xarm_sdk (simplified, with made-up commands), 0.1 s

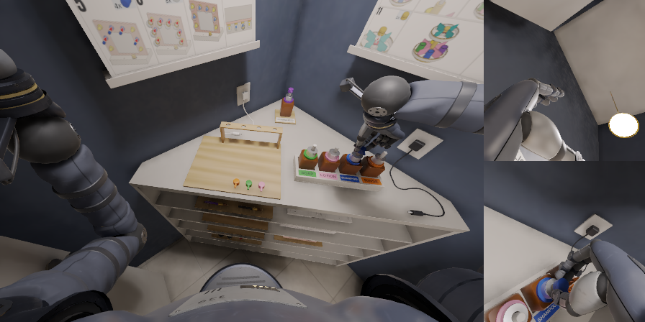R 460 -388 1024, -1 0 -100, 33 -95 0, 16, tips 15 31 124, 23 60 125, 6 64 125, -11 43 56, -22 42 51. L 344 219 1435, 32 -63 70, 20 -68 -71, 96, tips 15 12 123, 21 -106 124, 4 -106 125, -13 -107 122, -28 -104 102. Camera 125 -3 1394, 62 -3 -78, -4 -100 0
right.set_servo_cartesian([459.6, -387.8, 1023.8, -179.8, 0.2, 19.0])
right.set_gripper_position(145)
right.move_thumb(15.2, 30.8, 124.2)
right.move_index(23.4, 59.9, 124.9)
right.move_middle(5.9, 64.4, 125.5)
right.move_ring(-10.6, 42.6, 55.7)
right.move_little(-22.0, 41.5, 50.6)
left.set_servo_cartesian([343.5, 218.9, 1435.3, -45.2, -5.2, -158.0])
left.set_gripper_position(850)
left.move_thumb(15.1, 12.0, 123.1)
left.move_index(21.1, -105.7, 124.2)
left.move_middle(4.0, -106.2, 125.3)
left.move_ring(-12.5, -106.9, 121.5)
left.move_little(-28.1, -104.4, 102.2)

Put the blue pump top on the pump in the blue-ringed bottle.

right.set_servo_cartesian([459.5, -387.8, 1023.5, -179.7, 0.2, 19.0])
right.set_gripper_position(265)
right.move_thumb(15.2, 22.8, 124.2)
right.move_index(23.4, 69.9, 124.9)
right.move_middle(5.9, 72.4, 125.5)
right.move_ring(-10.6, 41.6, 57.7)
right.move_little(-22.0, 40.5, 51.6)
left.set_servo_cartesian([343.8, 218.9, 1435.3, -45.2, -5.2, -158.0])
